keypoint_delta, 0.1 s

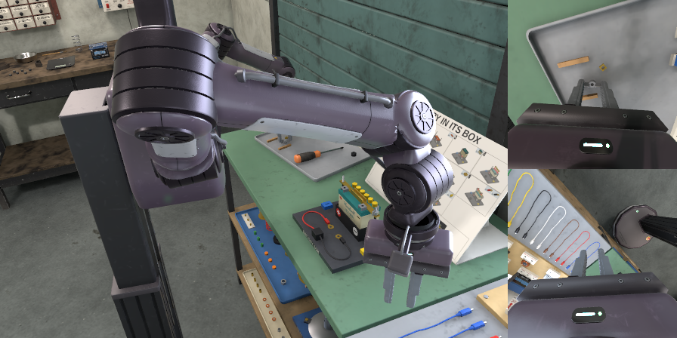R 177 519 452, 0 100 0, -94 -1 34, 21. L 55 787 1489, 0 100 0, 97 0 23, 31. Base. Camera 814, -4 52 85, 100 8 0

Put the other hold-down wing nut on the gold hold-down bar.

R500500500500500500500500500 L501476497470501493528501507 B500500500
